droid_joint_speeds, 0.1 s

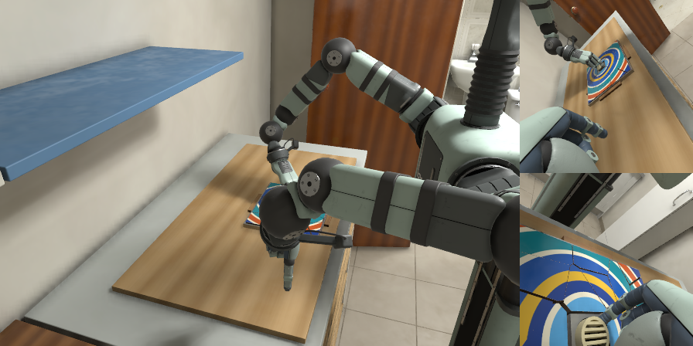R joints 125 15 -8 93 -36 -55 -115, 430 -221 39, -1 -1 -100, -57 82 0, 19, tips 13 17 104, 13 60 105, 6 38 52, -9 36 47. L joints 155 62 31 116 42 -42 -107, 405 244 178, -1 0 -100, -18 98 0, 51, tips 13 4 105, 13 -82 106, 6 -37 62, -8 -34 55. Torso joints 719. Base. Camera 370 782 639, 13 -88 -46, -99 -15 0

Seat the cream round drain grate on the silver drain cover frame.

[0.00, 0.00, 0.00, 0.00, 0.00, 0.00, 0.00, 0.76, 0.000, 0.000, 0.000, 0.000, 0.000, 0.000, 0.000, 0.000, 0.000, 0.000, 0.000, 0.000, 0.00, 0.00, 0.00, 0.00, 0.00, 0.00, 0.00, 0.37, 0.000, 0.000, 0.000, 0.000, 0.000, 0.000, 0.000, 0.000, 0.000, 0.000, 0.000, 0.000, 0.000, 0.000, 0.000, 0.00]
